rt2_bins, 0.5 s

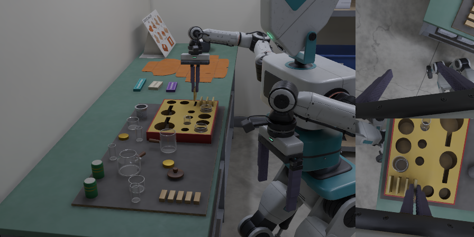R 237 -570 124, 8 16 -98, 88 -47 0, 7. L 366 369 190, 0 0 -100, 0 -100 0, 128. Base. Camera 863 1138 802, -27 -87 -41, -95 31 -3

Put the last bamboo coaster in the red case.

0 126 126 116 128 128 128 247 128 128 128 128 128 128 0 128 128 128
